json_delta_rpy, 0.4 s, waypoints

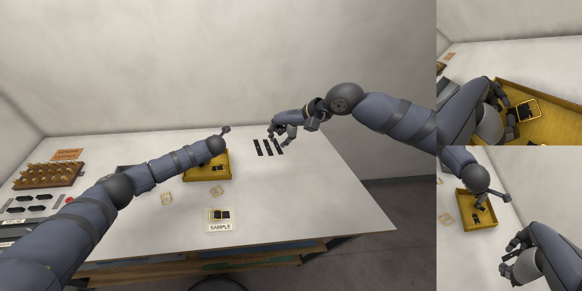R 537 -201 221, 0 0 -100, 70 71 0, 12, tips 15 28 124, 16 66 125, 6 44 74, -10 40 66, -22 39 60. L 613 75 25, 12 -7 -99, -55 -84 0, 7, tips 17 -29 106, 18 -60 107, 6 -43 74, -10 -40 66, -21 -40 59. Base. Head 0 46. Camera 131 -1 621, 69 0 -72, 0 -100 0

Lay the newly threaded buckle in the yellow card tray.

{"right": {"position": {"x": -0.1, "y": 0.4, "z": -0.1}, "grip": 0.13, "thumb": {"thumb_x": 0.1, "thumb_y": -0.2, "thumb_z": 0.0}, "index": {"index_x": -0.1, "index_y": 0.3, "index_z": 0.0}, "middle": {"middle_x": 0.0, "middle_y": -0.1, "middle_z": 0.0}, "ring": {"ring_x": 0.0, "ring_y": 0.0, "ring_z": -0.1}, "little": {"little_x": -0.1, "little_y": 0.0, "little_z": -0.2}}, "left": {"position": {"x": -5.5, "y": 4.3, "z": -20.5}, "rotation": {"roll": 0.0, "pitch": -0.2, "yaw": 0.0}, "grip": 0.00, "thumb": {"thumb_x": 1.2, "thumb_y": -7.9, "thumb_z": -1.7}, "index": {"index_x": 1.2, "index_y": 4.9, "index_z": -1.7}, "middle": {"middle_x": 0.0, "middle_y": 0.0, "middle_z": -1.5}, "ring": {"ring_x": 0.0, "ring_y": -0.4, "ring_z": -1.2}, "little": {"little_x": -0.1, "little_y": -0.1, "little_z": -1.4}}}
